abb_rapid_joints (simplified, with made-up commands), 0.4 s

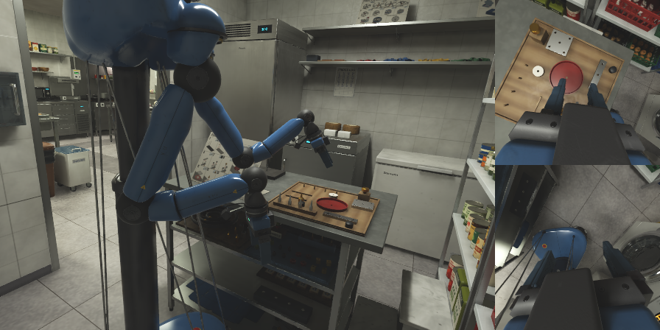R joints 0 -31 140 0 -100 -4, 269 -215 918, 15 0 -99, 8 -100 1, 94. L joints 2 27 103 14 -100 -23, 657 179 1083, 49 -22 -84, -45 -89 -3, 44. Torso joints 735. Base. Camera 74 -943 1383, 18 95 -26, 98 -18 5
T_ROB_R: MoveAbsJ [-0.1,-31.4,140.5,0.0,-100.4,-4.3], v10, fine, tool0;
T_ROB_R: g_MoveTo 94.0;
T_ROB_L: MoveAbsJ [1.5,27.5,102.7,13.7,-99.8,-22.6], v10, fine, tool0;
T_ROB_L: g_MoveTo 44.5;
Set_torso [735.3];
Set_base [0.0,0.0,0.0];

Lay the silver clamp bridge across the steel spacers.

T_ROB_L: MoveAbsJ [-5.2,28.6,88.2,14.1,-90.7,-27.0], v300, fine, tool0;
Set_base [-0.1,0.1,0.0];
